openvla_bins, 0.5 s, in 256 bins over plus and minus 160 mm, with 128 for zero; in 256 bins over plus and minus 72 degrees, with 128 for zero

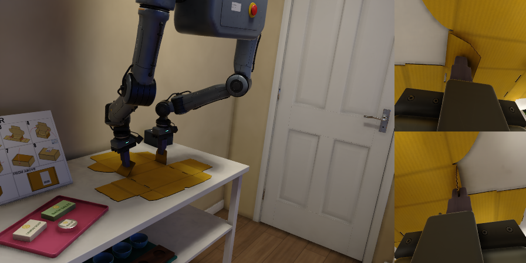R -167 94 1687, -8 96 27, 64 -16 75, 2. L -304 137 1527, 3 92 40, 64 -32 69, 0. Base. Camera 610, 9 -96 -26

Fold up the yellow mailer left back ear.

128 128 129 128 128 128 0 133 149 143 129 128 126 1 128 128 128
